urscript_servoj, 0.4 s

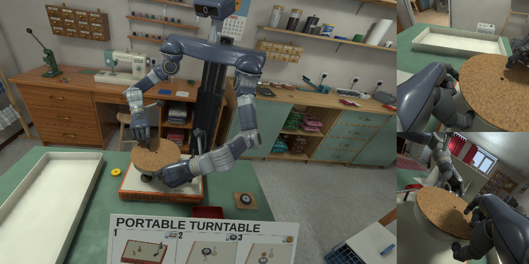R joints 64 47 -84 110 58 -41 -1, 509 -77 148, 31 41 -86, 70 52 50, 42, tips 13 8 119, 15 86 120, 6 43 74, -10 40 66, -22 38 59. L joints 22 57 -42 58 81 -78 -8, 587 50 127, -38 -52 -76, -81 59 0, 44, tips 13 -7 119, 15 -89 120, 6 -44 75, -10 -40 66, -22 -39 60. Torso joints 571. Base. Camera 1001 256 634, -80 -21 -56, -35 93 14
servoj([1.1148, 0.8140, -1.4686, 1.9258, 1.0105, -0.7137, -0.0221]) # right
rq_move(143) # right
set_thumb([0.013, 0.008, 0.119]) # right
set_index([0.015, 0.086, 0.120]) # right
set_middle([0.006, 0.043, 0.074]) # right
set_ring([-0.010, 0.040, 0.066]) # right
set_little([-0.022, 0.038, 0.059]) # right
servoj([0.3823, 0.9877, -0.7328, 1.0041, 1.4193, -1.3596, -0.1424]) # left
rq_move(137) # left
set_thumb([0.013, -0.007, 0.119]) # left
set_index([0.015, -0.089, 0.120]) # left
set_middle([0.006, -0.044, 0.075]) # left
set_ring([-0.010, -0.040, 0.066]) # left
set_little([-0.022, -0.039, 0.060]) # left
set_torso([0.571])
set_base([0.000, 0.000, 0.0000])

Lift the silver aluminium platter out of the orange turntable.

servoj([1.0984, 0.7982, -1.4642, 1.9289, 0.9847, -0.7008, -0.0021]) # right
rq_move(183) # right
set_thumb([0.019, 0.018, 0.115]) # right
set_middle([0.006, 0.043, 0.075]) # right
set_little([-0.021, 0.039, 0.059]) # right
servoj([0.3793, 0.9749, -0.7378, 1.0291, 1.4249, -1.3608, -0.1267]) # left
rq_move(176) # left
set_thumb([0.026, -0.009, 0.118]) # left
set_index([0.019, -0.079, 0.120]) # left
set_little([-0.021, -0.039, 0.060]) # left
